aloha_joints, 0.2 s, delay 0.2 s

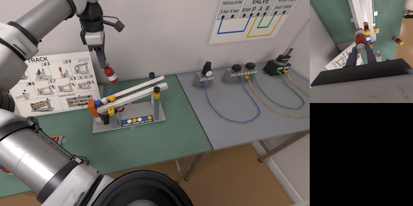R joints -55 110 76 88 72 105 53, 754 80 326, 1 4 -100, -100 1 -1, 26. Torso joints 687. Base. Camera 246 -16 626, 64 -14 -75, -21 -98 0
[-0.968, 1.928, 1.326, 1.535, 1.248, 1.831, 0.932, 0.24, 0.687, 0.000, 0.000, 0.000]

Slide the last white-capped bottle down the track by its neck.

[-0.786, 1.986, 1.296, 1.539, 1.142, 1.826, 0.700, 0.15, 0.687, 0.000, 0.000, 0.000]
